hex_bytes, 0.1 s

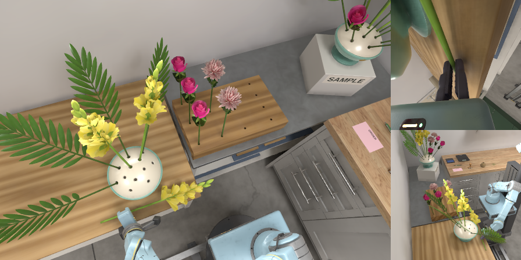R -191 974 51, -36 68 64, 32 73 -60, 6. Base. Camera 1793, 6 92 39, 100 -7 0

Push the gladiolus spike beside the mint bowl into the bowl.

7FF7C47C8800800800FFF800800800
